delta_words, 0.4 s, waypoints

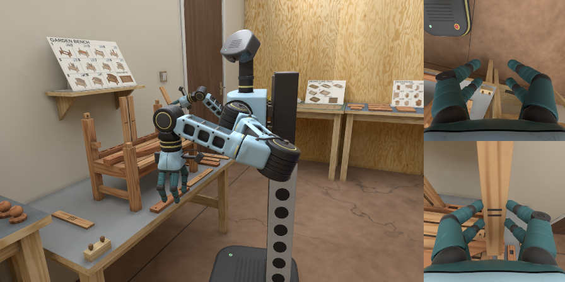R -248 243 1654, -82 41 39, 38 -11 92, 34, tips 19 -24 130, 19 26 131, -19 25 131, -19 -25 130. L -117 353 705, 0 100 0, -20 0 -98, 43, tips 18 30 131, 19 -30 131, -19 -30 131, -19 30 131. Base. Camera 648, -1 27 96, 100 3 0

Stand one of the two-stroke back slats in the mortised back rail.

R left 152 down 7 near 110 tipaway 5 cw 4 tipleft 23 close 15t500519493i500469487m500469487r500528488 L left 1 open 1t500499500i500500500m500500500r500499500
